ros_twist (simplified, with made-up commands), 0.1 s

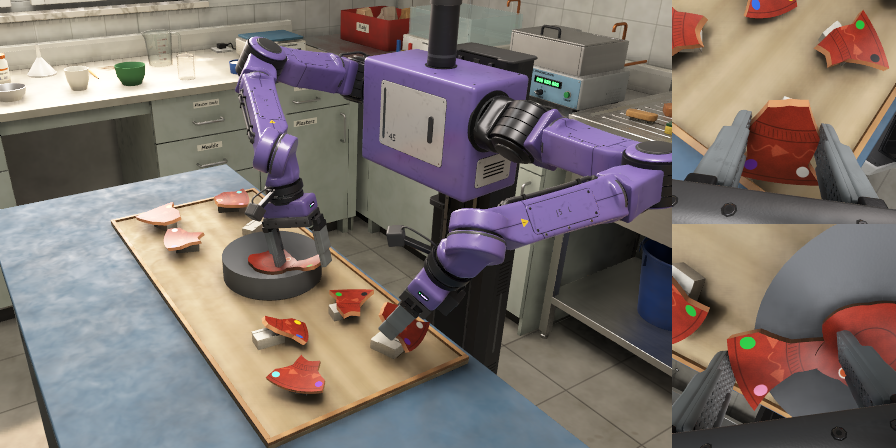R 478 90 64, -11 21 -97, 48 -85 -24, 89. L 485 368 86, 17 -51 -84, -92 -39 5, 56. Base. Camera 1079 984 672, -54 -71 -44, -80 60 1

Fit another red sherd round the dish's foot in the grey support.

right_twist: {linear: {x: 0.007, y: -0.027, z: 0.140}, angular: {x: -0.05, y: -0.07, z: 0.09}}
right_gripper: {position: 0.089}
left_twist: {linear: {x: -0.001, y: -0.023, z: 0.080}, angular: {x: 0.13, y: -0.28, z: -0.44}}
left_gripper: {position: 0.049}
cmd_vel: {linear: {x: 0.000, y: 0.000}, angular: {z: 0.00}}
